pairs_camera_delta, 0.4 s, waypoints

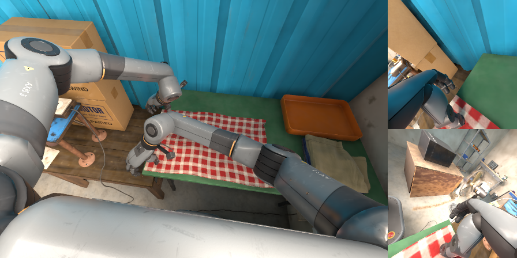R -186 149 644, 3 52 85, -89 41 -21, 61, tips 17 7 123, 27 84 125, 6 85 125, -16 85 121. L -152 -89 794, 7 55 83, 85 40 -33, 61, tips 17 -8 124, 27 -85 124, 6 -85 124, -16 -85 121. Base. Head 8 58. Camera 638, 0 -53 -85

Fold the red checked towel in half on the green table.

R: position x=-16 y=+4 z=+10 rotation rx=+5.3 ry=+7.4 rz=-6.7 grip=-16 thumb thumb_x=+0 thumb_y=+4 thumb_z=+0 index index_x=+0 index_y=+0 index_z=+0 middle middle_x=+0 middle_y=+0 middle_z=+0 ring ring_x=+0 ring_y=+0 ring_z=+0 | L: position x=-16 y=+4 z=+10 rotation rx=-6.1 ry=+8.3 rz=-5.2 grip=-5 thumb thumb_x=+0 thumb_y=-5 thumb_z=+0 index index_x=+0 index_y=+0 index_z=+0 middle middle_x=+0 middle_y=-1 middle_z=+0 ring ring_x=+0 ring_y=+0 ring_z=+0 | base forward=+0 left=+0 turn_left=+0.0
